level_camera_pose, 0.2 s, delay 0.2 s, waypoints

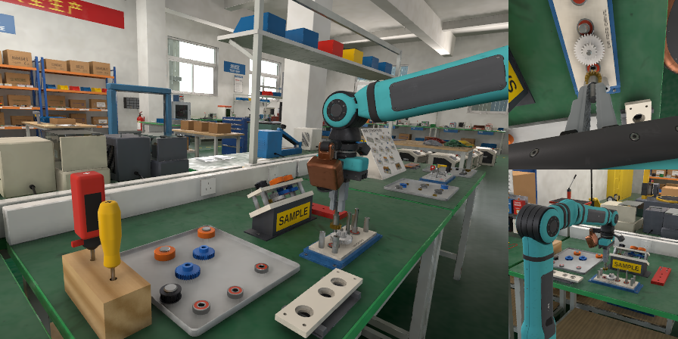R 208 216 697, 0 100 0, 77 0 -63, 9. Camera 340, 1 19 98, 100 -4 0
R552554424500600500577500437009

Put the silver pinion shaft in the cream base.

R552562424500600500580500440000
